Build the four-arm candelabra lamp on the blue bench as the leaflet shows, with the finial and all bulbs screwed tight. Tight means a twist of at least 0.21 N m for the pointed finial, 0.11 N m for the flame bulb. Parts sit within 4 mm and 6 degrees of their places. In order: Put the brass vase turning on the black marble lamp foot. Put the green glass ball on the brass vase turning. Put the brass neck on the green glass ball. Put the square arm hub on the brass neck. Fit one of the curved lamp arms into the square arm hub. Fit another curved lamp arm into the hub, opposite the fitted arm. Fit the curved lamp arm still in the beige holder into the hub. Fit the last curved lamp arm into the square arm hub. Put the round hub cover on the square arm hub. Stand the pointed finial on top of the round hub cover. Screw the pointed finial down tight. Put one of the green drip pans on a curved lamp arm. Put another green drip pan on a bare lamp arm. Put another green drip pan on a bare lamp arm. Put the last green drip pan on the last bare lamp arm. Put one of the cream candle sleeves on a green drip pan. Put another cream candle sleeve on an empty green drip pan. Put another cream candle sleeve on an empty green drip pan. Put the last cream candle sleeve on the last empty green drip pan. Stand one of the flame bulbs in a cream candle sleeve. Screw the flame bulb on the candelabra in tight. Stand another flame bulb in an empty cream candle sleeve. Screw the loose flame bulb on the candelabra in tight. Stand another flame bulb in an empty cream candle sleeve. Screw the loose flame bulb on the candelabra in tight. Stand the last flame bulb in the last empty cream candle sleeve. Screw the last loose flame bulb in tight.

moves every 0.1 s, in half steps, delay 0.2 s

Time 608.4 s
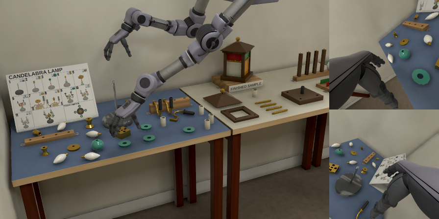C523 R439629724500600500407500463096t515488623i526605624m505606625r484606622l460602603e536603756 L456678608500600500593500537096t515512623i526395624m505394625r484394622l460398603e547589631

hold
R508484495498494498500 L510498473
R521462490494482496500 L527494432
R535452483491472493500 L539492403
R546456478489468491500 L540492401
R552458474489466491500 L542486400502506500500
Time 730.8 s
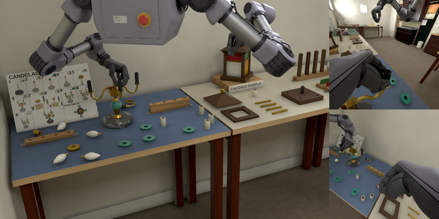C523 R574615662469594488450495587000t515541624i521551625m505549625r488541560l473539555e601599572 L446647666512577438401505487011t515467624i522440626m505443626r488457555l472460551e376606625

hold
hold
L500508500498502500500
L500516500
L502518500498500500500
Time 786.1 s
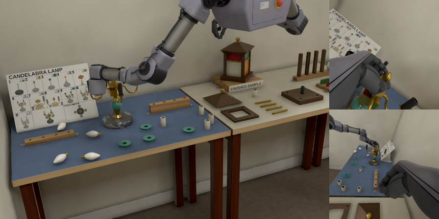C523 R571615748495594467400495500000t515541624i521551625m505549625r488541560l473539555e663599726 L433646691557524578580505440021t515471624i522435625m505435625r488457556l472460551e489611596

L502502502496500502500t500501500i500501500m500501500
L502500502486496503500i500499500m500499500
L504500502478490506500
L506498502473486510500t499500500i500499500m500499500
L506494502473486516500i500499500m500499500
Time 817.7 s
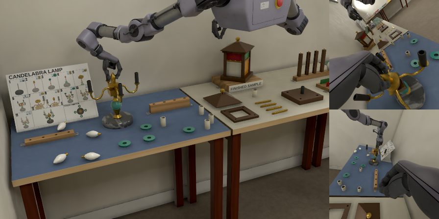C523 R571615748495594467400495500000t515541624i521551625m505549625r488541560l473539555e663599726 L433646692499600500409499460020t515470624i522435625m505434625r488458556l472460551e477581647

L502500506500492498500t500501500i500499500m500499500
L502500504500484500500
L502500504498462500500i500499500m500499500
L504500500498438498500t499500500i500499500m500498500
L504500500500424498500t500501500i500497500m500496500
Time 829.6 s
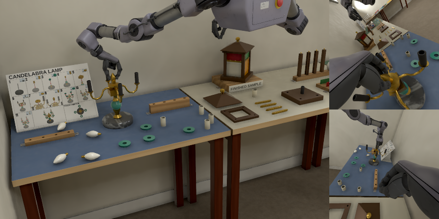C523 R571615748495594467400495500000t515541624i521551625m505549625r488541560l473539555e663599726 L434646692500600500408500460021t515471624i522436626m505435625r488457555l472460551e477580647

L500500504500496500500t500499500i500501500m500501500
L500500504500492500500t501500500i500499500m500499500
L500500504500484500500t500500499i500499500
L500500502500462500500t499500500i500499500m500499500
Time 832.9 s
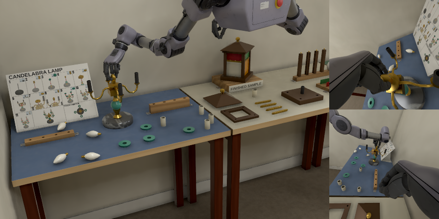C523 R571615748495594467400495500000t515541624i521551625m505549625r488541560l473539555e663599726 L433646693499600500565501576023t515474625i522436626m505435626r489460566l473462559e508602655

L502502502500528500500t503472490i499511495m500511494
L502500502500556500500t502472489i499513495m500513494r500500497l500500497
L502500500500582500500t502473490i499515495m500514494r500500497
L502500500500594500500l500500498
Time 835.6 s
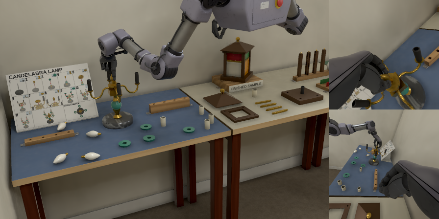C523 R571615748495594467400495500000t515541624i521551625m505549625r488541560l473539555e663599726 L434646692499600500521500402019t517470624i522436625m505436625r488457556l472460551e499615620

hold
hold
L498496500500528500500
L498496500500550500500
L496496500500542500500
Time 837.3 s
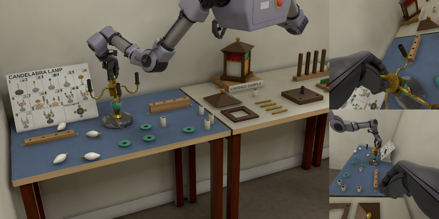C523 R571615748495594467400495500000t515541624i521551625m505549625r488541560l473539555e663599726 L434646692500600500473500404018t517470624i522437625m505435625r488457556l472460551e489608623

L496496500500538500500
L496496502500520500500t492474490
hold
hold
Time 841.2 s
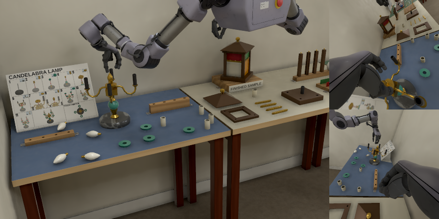C523 R571615748495594467400495500000t515541624i521551625m505549625r488541560l473539555e663599726 L437633678498600500444499417058t515490625i524417625m505417625r489460566l473462560e483605612

L523562408500478498500i500499500
L523570412500478498500
L520572418500476498500
L520578422502476500500
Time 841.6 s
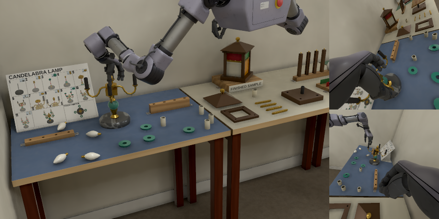C523 R571615748495594467400495500000t515541624i521551625m505549625r488541560l473539555e663599726 L442645659499600500459499409066t515494625i524413625m505413625r489460566l473462560e487607583

L518580426502478500500
L519586428500476500500
L515588435500476500500
Rt501504499 L515594441500476500500
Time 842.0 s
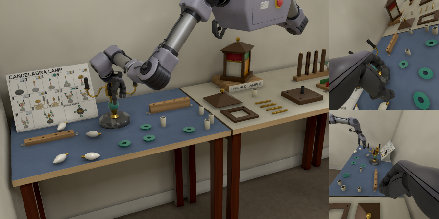C523 R571615748495594467400495500000t515541624i521551625m505549625r488541560l473539555e663599726 L446662643500600500475500403066t515494625i524413625m505413625r489460566l473462560e494604564

L512598449500478500500
L511604461500478500500
Rt500503499 L508602471500478502500
L503562488500486502500
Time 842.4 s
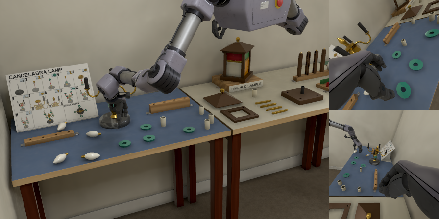C523 R571615748495594467400495500000t515541624i521551625m505549625r488541560l473539555e663599726 L449683632500600500492500400066t515494625i524413625m505413625r489460566l473462560e503607560

L502522496
hold
L500500500
L500506502
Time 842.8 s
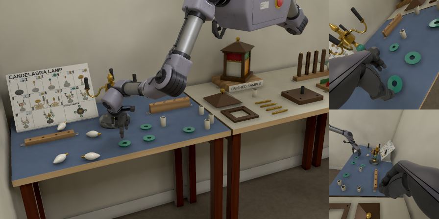C523 R571615748495594467400495500000t515541624i521551625m505549625r488541560l473539555e663599726 L449690630500600500498500400066t515494625i524413625m505413625r489460566l473462560e506610562

L498532502
L500560500
L502564500
L502548500
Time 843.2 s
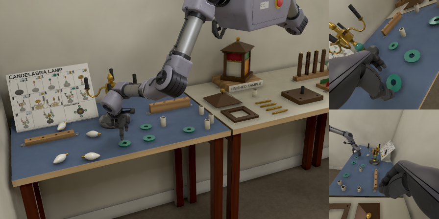C523 R571615748495594467400495500000t515541624i521551625m505549625r488541560l473539555e663599726 L449697630500600500498500400066t515494625i524413625m505413625r489460566l473462560e507613567

L500532500
L500520500
L500510500
L500504500
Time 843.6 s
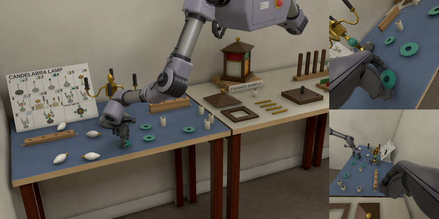C523 R571615748495594467400495500000t515541624i521551625m505549625r488541560l473539555e663599726 L450705630500600500498500400066t515494625i524413625m505413625r489460566l473462560e507616573

hold
L500500500
Li500502500m500502500
L500502500t500496500i499505500m500505500
Lt500492500i499508500m500509500
Lt500489500i499511500m500511500
Lt500489500i499510500m500505500
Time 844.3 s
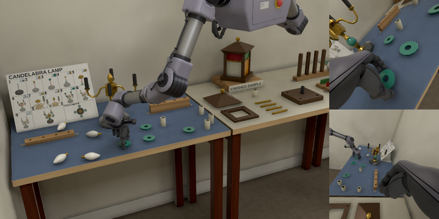C523 R571615748495594467400495500000t515541624i521551625m505549625r488541560l473539555e663599726 L449705630500600500498500400062t515493625i524415625m505416625r489460566l473462560e507616573

Lt500501500i500505500m500499500
Lt500498500i500501500m500501500
L502498494500498500500t501494499i500502499m500504499r500499498l500500498
L506474477500496500500t501489499i500504499m500506499r500500497
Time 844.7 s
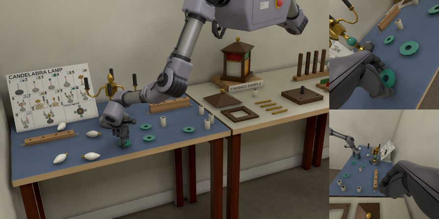C523 R571615748495594467400495500000t515541624i521551625m505549625r488541560l473539555e663599726 L449705631500600500498500400053t515490625i523422626m505421625r489460566l473462560e507616573

L509446457500492500500m500505499r500500497l500500497
L504428442500488500500t500489499i500506500m500506499r500500497
L496422446500486500500r500500497l500500498
L479416482500484500500r500500497l500500498
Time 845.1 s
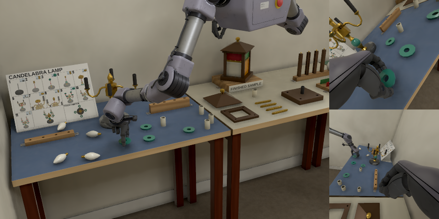C523 R571615748495594467400495500000t515541624i521551625m505549625r488541560l473539555e663599726 L451696623499600500503500400051t515488624i523422625m505422625r489460562l473462557e508609559

L462414523502484498500r500499497l500500498
L450418552502482498500
L447422562500482500500r500499498l500499498
L449432568500484500500
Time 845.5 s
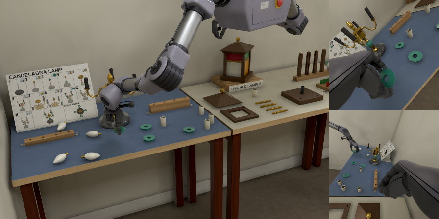C523 R571615748495594467400495500000t515541624i521551625m505549625r488541560l473539555e663599726 L444678625500600500515500401051t515488624i523422626m505422625r488459559l473462555e501599551

L448434576500484500500t501490499r500499498l500499498
L446438578500484502500
L448442578500484502500
L448442580500482500500t501489499r500499499l500499499
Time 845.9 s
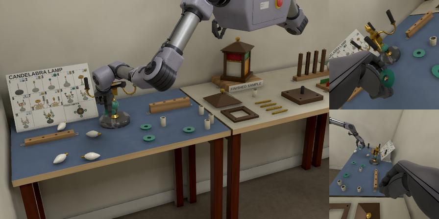C523 R571615748495594467400495500000t515541624i521551625m505549625r488541560l473539555e663599726 L433664640500600500527500404051t515488624i523422626m505423625r488458556l473461552e496604562

Rt501504499 L448444582500482500500
L446446582500484502500
L446446584500484502500
L448450584498484500500
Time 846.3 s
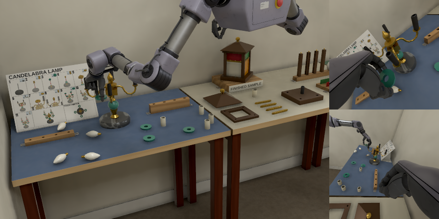C523 R571615748495594467400495500000t515541624i521551625m505549625r488541560l473539555e663599726 L421653657500600500539500408051t515488624i523422626m505423625r488457556l472460551e492610583

L448452586498484500500
L449454588500484502500
L447456588500484502500
Rt500503498 L447466588500482502500
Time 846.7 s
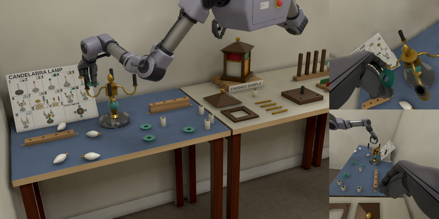C523 R571615748495594467400495500000t515541624i521551625m505549625r488541560l473539555e663599726 L410642675500600500550500413051t515488624i523422626m505423625r488457556l472460551e486609609

Ri500498499 L448474586500482502500
Rt500503499 L468488555
hold
L500504498
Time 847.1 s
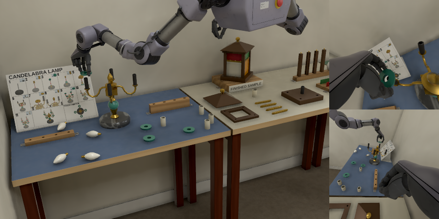C523 R571615748495594468400495500000t515541624i521551625m505549625r488541560l473539555e663599726 L400636691500600500559500419051t515488624i523422626m505423625r488457556l472460551e482599630

hold
hold
hold
L498518496
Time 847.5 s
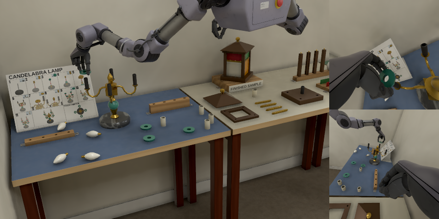C523 R571615748495594467400495500000t515541624i521552625m505549625r488541560l473539555e663599726 L400637691500600500559500419051t515488624i523422626m505423625r488457556l472460551e482599630

Rt501504499i500497499 L496532496502500500500
L498528496
L498514498
L498506500
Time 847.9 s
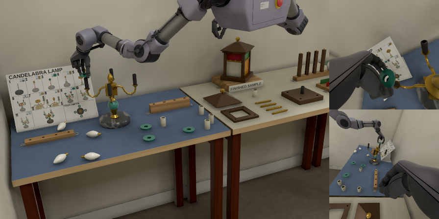C523 R571615748495594467400495500000t515541624i521552625m505549625r488541560l473539555e663599726 L400641690500600501559501419051t515488624i523422626m505423625r488457556l472460551e482600629

L500506500
L500506500
L500508500
L500508500
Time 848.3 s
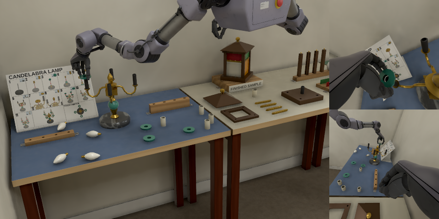C523 R571615748495594467400495500000t515541624i521552625m505549625r488541560l473539555e663599726 L400643690500600501559501419051t515488624i523422626m505423625r488457556l472460551e482600629

L500510500
Rt500503499 L500510500
L500508500
L500504500
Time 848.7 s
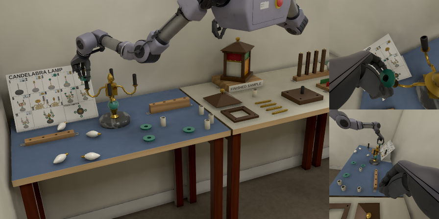C523 R571615748495594467400495500000t515541624i521552625m505549625r488541560l473539555e663599726 L400645690500600501559501419051t515488624i523422626m505423625r488457556l472460551e483600629

hold
hold
hold
L500534500
L500562500
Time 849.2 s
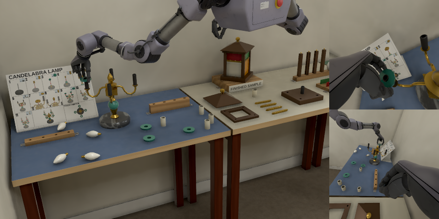C523 R571615748495594467400495500000t515541624i521552625m505549625r488541560l473539555e663599726 L400645690500600501559501419051t515488624i523422626m505423625r488457556l472460551e483600629

L502560500500500502500
L500528500
hold
L500502500
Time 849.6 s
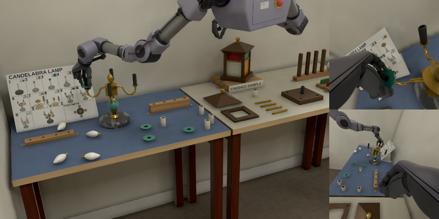C523 R571615748495594467400495500000t515541624i521552625m505549625r488541560l473539555e663599726 L400655690499600501559501419051t515488624i523422626m505423625r488457556l472460551e483600630

L498500500
hold
hold
hold
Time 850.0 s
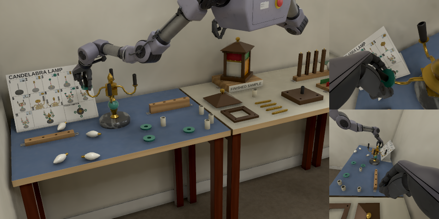C523 R571615748495594467400495500000t515541624i521552625m505549625r488541560l473539555e663599726 L400656690499600501559502419051t515488624i523422626m505423625r488457556l472460551e483600630

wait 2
Lt501492500i500504500m500504500
Lt500498500i500501500m500501500
Lt500501500i500499500m500499500
hold
Lt500501500i500499500m500499500
L502494500t500501500i500499500m500499500
L506458500500504500500t500503500i500497500m500497500
L514420497500508500500t500506500i501492500m500492500r500501503l500501503
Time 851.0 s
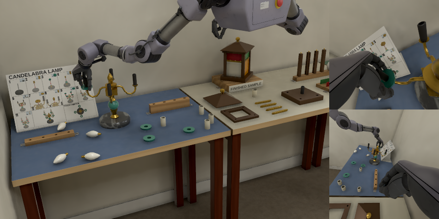C523 R571615748495594467400495500000t515541624i521552625m505549625r488541560l473539555e663599726 L400656690499600501559502419054t515490624i523420626m505421625r488457556l472460551e484600630

L535406491500514500500t500504500r500503506l500502505
L563422483498520498500t500502500r500502508l501502506
L585444477498522498500t500499500r500501506
L594460475500522498500r500500504l500500503
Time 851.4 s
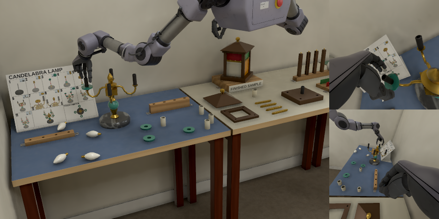C523 R571615748495594467400495500000t515541624i521552625m505549625r488541560l473539555e663599726 L405641689498600501553502415066t515495624i524413626m505414625r489459560l473462555e485605624

L602480472500522496500l500500502
L606492472500522496500r500500502
L606508472500522498500
L604520472500522498500
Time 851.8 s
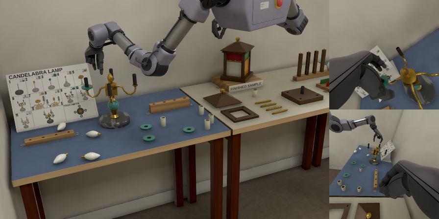C523 R571615748495594467400495500000t515541624i521552625m505549625r488541560l473539555e663599726 L425633684498600501539501408066t515494624i524412626m505413625r489460565l473462559e494614612

L600534474498522496500
L594546477498522496500
L589560477500522498500
L581568478500522498500
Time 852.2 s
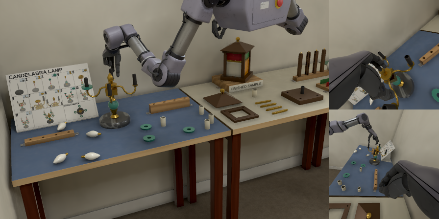C523 R571615748495594467400495500000t515541624i521552625m505549625r488541560l473539555e663599726 L446638678499600500524500403066t515494624i524412626m505413625r489460566l473462559e506621602

L571578481500522498500
L561588483500522498500
L549594486500520498500
L541600489500520498500
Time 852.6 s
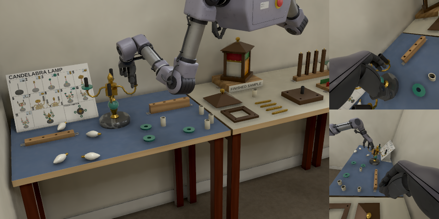C523 R571615748495594467400495500000t515541624i521552625m505549625r488541560l473539555e663599726 L462653674499600500509500400066t515494624i524412626m505413625r489460566l473462559e520625595

L531600492500520500500
L523604492498520500500
L514604495500520500500
L508600497500520500500
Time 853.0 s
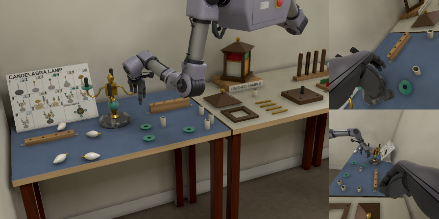C523 R571615748495594467400495500000t515541624i521552625m505549625r488541560l473539555e663599726 L470674672500600500494500400066t515494624i524412626m505413625r489460566l473462559e526626595

L504562500
L502522502500504500500
hold
hold
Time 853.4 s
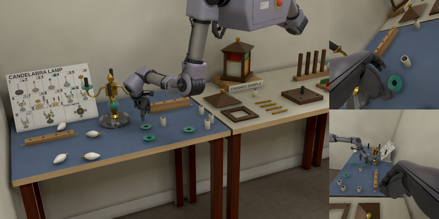C523 R571615748495594467400495500000t515541624i521552625m505549625r488541560l473539555e663599726 L472691671500600500483500401066t515494624i524412626m505413625r489460566l473462559e525626598

hold
hold
L500532500500502502500
L500562500
L502564502
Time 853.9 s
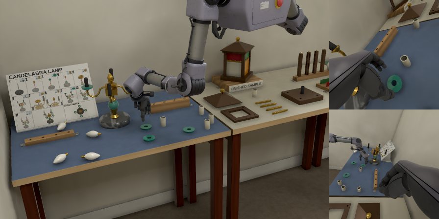C523 R571615748495594467400495500000t515541624i521552625m505549625r488541560l473539555e663599726 L471693671500600499482499402066t515494624i524412626m505413625r489460566l473462559e525626599

L500548500
L498532500
L500520500
L500510500
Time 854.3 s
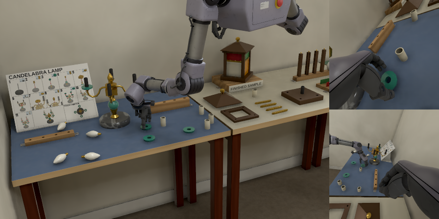C523 R571615748495594467400495500000t515541624i521552625m505549625r488541560l473539555e663599726 L472704671500600500482499402066t515494624i524412626m505413625r489460566l473462559e523626603

hold
hold
Lt500498500m500502500
Lt500495500i500504500m500505500
L500502500t500492500i499507500m500509500
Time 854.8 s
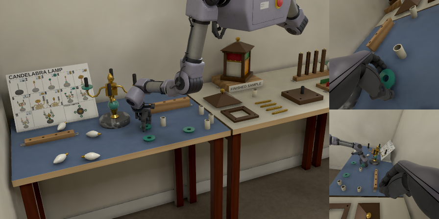C523 R571615748495594467400495500000t515541624i521552625m505549625r488541560l473539555e663599726 L471705672499600500482500402065t515493624i524412626m505413625r489460566l473462559e523626603

Lt500490500i499510500m500511500
Lt500490500i499511500m500505500
Lt500499500i500499500m500501500
Lt500495499i500498499m500503499r500500499l500500499
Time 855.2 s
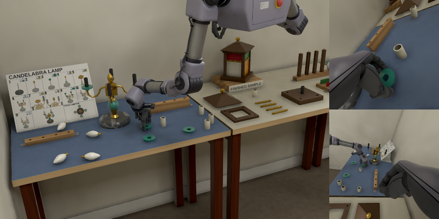C523 R571615748495594467400495500000t515541624i521552625m505549625r488541560l473539555e663599726 L471705672499600500482500402052t515487625i523420626m505420626r489460566l473462559e523626603

Lt501491499i500500499m500505499r500500497l500500497
Li500502500
Lt501490499i500505500m500508499r500500497
Lt500491499i500506500r500500497l500500498
Ll500500498
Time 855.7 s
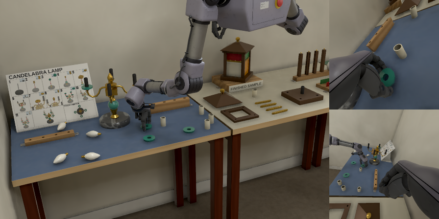C523 R571615748495594467400495500000t515541624i521552625m505549625r488541560l473539555e663599726 L471705672499600500482500402051t515485624i524418625m505420625r489460563l473462557e523626603

Lr500500497l500500498
L500494498t500490499i500504500l500499498
L500454498500498500500r500499497l500499498
L496410500500496500500
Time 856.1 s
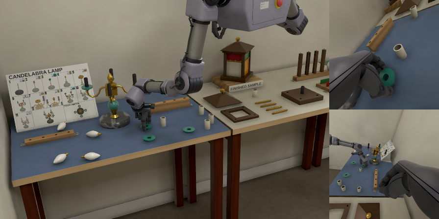C523 R571615748495594467400495500000t515541624i521552625m505549625r488541560l473539555e663599726 L471705672499600500482500402051t515486624i524419625m505421625r489460560l473462554e523626603

L488388497500494500500r500499498l500499498
L478384496500490500500
L469386494500490500500r500499498
L463390495500490498500
